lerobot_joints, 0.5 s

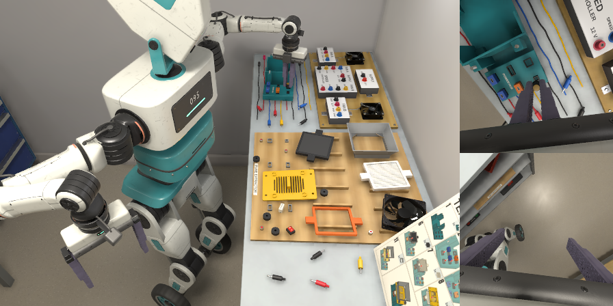R joints 82 112 -55 125 -70 111 -140, 220 -470 229, 0 0 -100, -40 -92 0, 128. L joints 102 120 -98 112 86 -95 -94, 212 576 82, 0 -1 -100, 100 6 0, 14. Torso joints 374. Base. Camera 705 -711 993, -39 61 -69, 87 48 -6
{"right_j1.pos": 82.3, "right_j2.pos": 112.5, "right_j3.pos": -54.6, "right_j4.pos": 124.9, "right_j5.pos": -70.3, "right_j6.pos": 111.0, "right_j7.pos": -139.5, "right_grip.pos": 100, "left_j1.pos": 102.2, "left_j2.pos": 119.5, "left_j3.pos": -97.8, "left_j4.pos": 112.1, "left_j5.pos": 86.0, "left_j6.pos": -94.9, "left_j7.pos": -93.6, "left_grip.pos": 11, "t1.pos": 374.1, "forward.pos": 0.0, "left.pos": 0.0, "turn_left.pos": 0.0}

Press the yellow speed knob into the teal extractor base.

{"right_j1.pos": 82.2, "right_j2.pos": 112.5, "right_j3.pos": -54.6, "right_j4.pos": 124.8, "right_j5.pos": -70.3, "right_j6.pos": 111.0, "right_j7.pos": -139.5, "right_grip.pos": 100, "left_j1.pos": 101.8, "left_j2.pos": 119.6, "left_j3.pos": -98.7, "left_j4.pos": 111.7, "left_j5.pos": 85.3, "left_j6.pos": -93.7, "left_j7.pos": -94.6, "left_grip.pos": 0, "t1.pos": 373.9, "forward.pos": -0.1, "left.pos": 0.0, "turn_left.pos": 0.0}
